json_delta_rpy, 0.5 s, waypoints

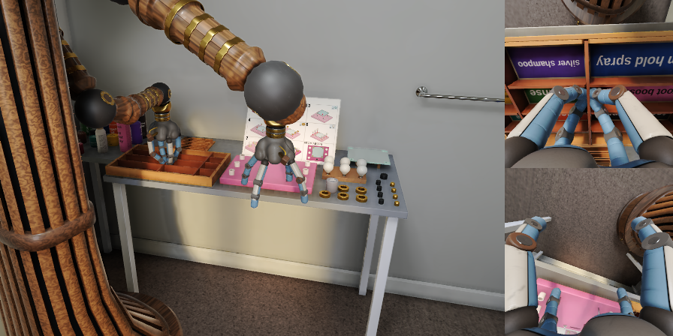R 409 -458 95, 0 0 -100, 0 100 0, 195, tips 0 -110 179, 109 0 179, 0 109 179, -109 0 179. L 478 80 33, 1 -2 -100, -90 44 -2, 4, tips 0 12 177, 12 -2 177, 2 -12 177, -11 2 176. Base. Camera -559 -1001 653, 77 50 -40, 55 -84 2

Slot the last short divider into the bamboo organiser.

{"right": {"position": {"x": 0.1, "y": -0.1, "z": 0.3}, "rotation": {"roll": 0.1, "pitch": -0.1, "yaw": 0.0}, "thumb": {"thumb_x": 0.0, "thumb_y": 0.1, "thumb_z": 0.0}}, "left": {"position": {"x": 0.1, "y": -0.2, "z": 0.1}, "rotation": {"roll": 0.3, "pitch": 0.0, "yaw": 0.1}, "grip": 0.04, "thumb": {"thumb_x": 0.0, "thumb_y": 2.4, "thumb_z": -0.3}, "index": {"index_x": 2.7, "index_y": -0.1, "index_z": -0.3}, "middle": {"middle_x": 0.4, "middle_y": -2.3, "middle_z": -0.4}, "ring": {"ring_x": -2.3, "ring_y": 0.3, "ring_z": -0.4}}, "base": {"forward": -0.2, "left": -0.1, "turn_left": 0.0}}
